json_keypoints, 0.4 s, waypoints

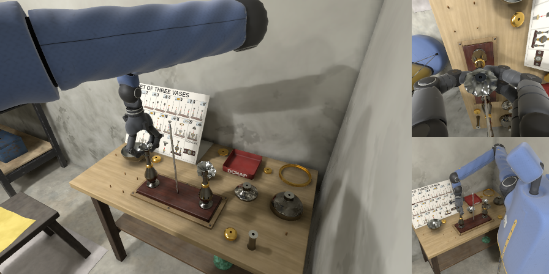R 395 -642 925, -4 -5 -100, 24 -97 4, 16, tips 0 -22 158, 15 15 159, -15 17 160. Base. Camera -375 -378 1493, 67 -50 -54, -61 -79 -2
{"arm": {"points": [399.9, -635.9, 1044.7, 390.8, -624.2, 924.3, 399.6, -658.8, 925.5], "thumb": [0.0, -22.5, 158.0], "index": [15.2, 14.6, 159.3], "middle": [-15.2, 17.0, 159.7]}, "base": [0.0, 0.0, 0.000]}

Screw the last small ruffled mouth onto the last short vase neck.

{"arm": {"points": [399.6, -636.5, 1042.0, 393.2, -631.1, 921.8, 396.5, -651.5, 922.5], "thumb": [0.0, -15.9, 155.2], "index": [15.2, 10.8, 157.6], "middle": [-15.2, 9.3, 156.2]}, "base": [0.1, 0.1, 0.000]}
